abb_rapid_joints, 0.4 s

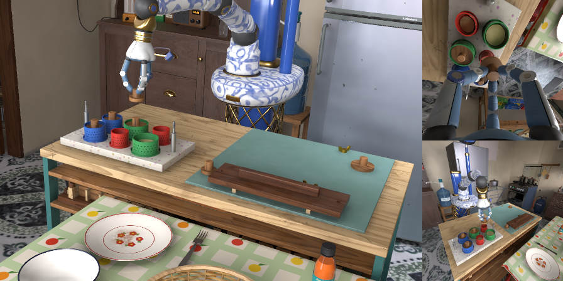R joints -6 59 -39 45 35 75 -11, 715 -90 226, 16 -2 -99, 97 -17 16, 21, tips 0 -18 146, 17 10 147, -16 10 146. Torso joints 567. Base. Camera 2034 784 698, -84 -39 -38, -44 90 6
MoveAbsJ [-6.3,59.0,-39.4,44.6,35.0,75.4,-10.9], vmax, fine, tool0;
g_MoveTo 21.3;
Set_thumb [0.0,-18.1,146.4];
Set_index [16.6,9.5,146.5];
Set_middle [-16.2,9.5,145.7];
Set_torso [566.7];
Set_base [0.0,0.0,0.0];

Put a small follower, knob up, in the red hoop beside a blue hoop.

MoveAbsJ [2.8,69.4,-37.0,30.5,36.1,76.1,-9.3], vmax, fine, tool0;
g_MoveTo 6.4;
Set_thumb [0.0,-8.1,142.4];
Set_index [4.5,1.5,139.5];
Set_middle [-5.1,4.5,140.7];
